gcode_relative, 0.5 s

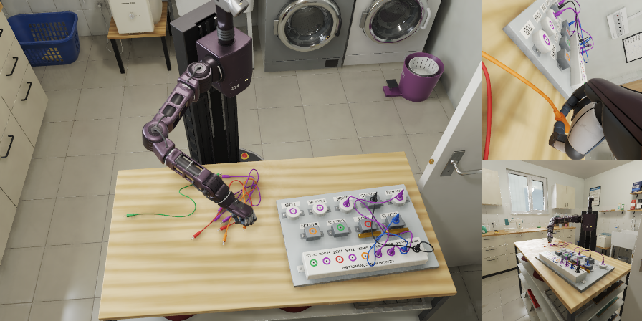R 559 -386 62, 33 -20 -92, 78 61 15, 1, tips 15 28 90, 15 48 91, 6 36 55, -8 34 50, -18 34 45. Base. Camera 1130 -889 1427, -46 40 -79, 68 73 -3

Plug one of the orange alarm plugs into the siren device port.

G91 G1 X23.9 Y22.5 Z33.4 A15.9 B3.2 C-11.1 S0.0
M100 (middle) 0.0 1.0 -1.4
M100 (ring) 0.1 0.4 -2.6
M100 (little) -0.1 0.2 -1.1
